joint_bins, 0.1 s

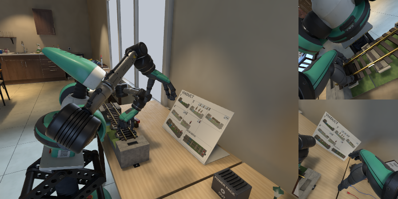R joints 33 118 31 115 117 -86 37, 401 -284 355, 0 0 -100, 100 0 0, 96, tips 15 -12 123, 21 106 124, 4 106 125, -13 107 122, -28 104 102. L joints 107 5 -79 94 130 -98 -84, 311 -93 117, -1 -1 -100, 100 1 -1, 29, tips 12 -17 124, 13 -78 125, 6 -44 63, -10 -43 56, -22 -42 51. Torso joints 135. Base. Camera 78 -865 594, 41 85 -35, 90 -43 2

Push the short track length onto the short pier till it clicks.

128 128 128 128 128 128 128 255 128 128 128 128 128 128 128 128 128 128 128 128 128 128 128 128 130 128 130 128 128 128 37 128 128 128 128 128 128 128 128 128 128 128 128 128 128 128 128 128 128 128
